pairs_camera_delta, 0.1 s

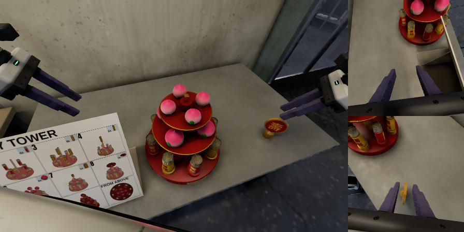R 405 -15 516, -41 41 82, 46 -68 57, 36. L -309 -37 440, 44 46 77, 31 73 -61, 57. Base. Head 12 50. Camera 542, 0 -64 -77

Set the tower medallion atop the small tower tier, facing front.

R: position x=+2 y=+4 z=+4 rotation rx=+0.1 ry=+0.2 rz=-0.3 | L: position x=+0 y=+0 z=+0 | base forward=+0 left=+0 turn_left=+0.0
